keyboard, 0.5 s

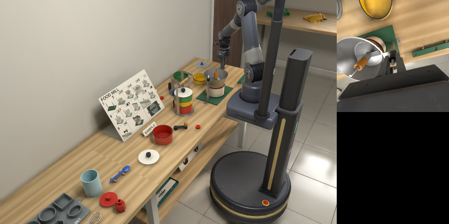R 338 995 1927, 0 100 0, 57 0 82, 19. Base. Camera 1182, -3 59 81, 100 5 0

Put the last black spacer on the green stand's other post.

> f7 x18
